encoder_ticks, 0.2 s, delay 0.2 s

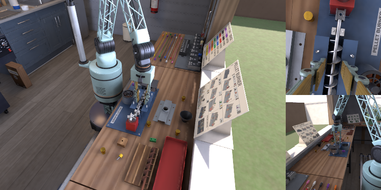R joints 132 24 118 0 38 48, -396 -469 85, 0 0 -100, 1 100 0, 42. Torso joints 22. Base. Camera -1151 -692 823, 72 21 -66, 30 -95 3
3553,2323,3385,2048,2483,2597,42,22,0,0,2048

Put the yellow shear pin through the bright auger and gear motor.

3553,2312,3378,2048,2502,2597,45,22,0,0,2048
